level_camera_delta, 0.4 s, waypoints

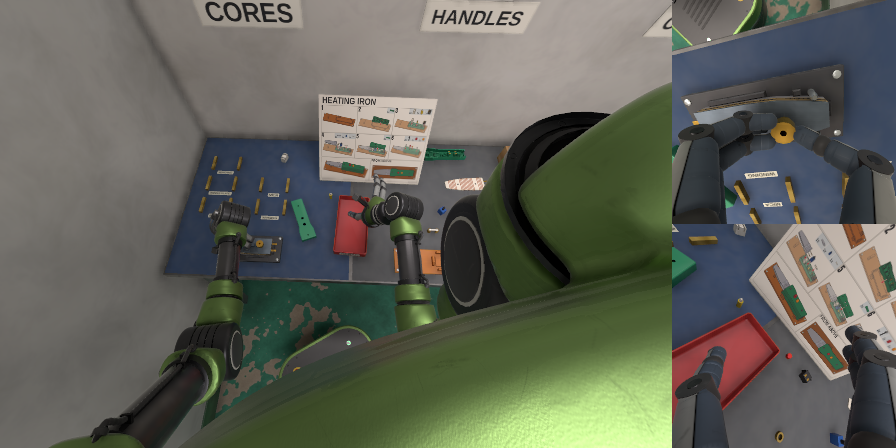R 95 793 497, -15 58 80, 59 -60 54, 126, tips 0 -75 146, 12 74 147, -12 74 147. L -326 896 375, 6 100 -2, -95 6 32, 15, tips 0 18 129, 12 -15 130, -12 -15 130. Base. Head -28 63. Camera 945, 0 89 45, 100 0 0

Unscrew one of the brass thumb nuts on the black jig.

R500500500t500500500i500500500m500500500 L500500500500381502485t500492496i500505498m500504499 B500500500
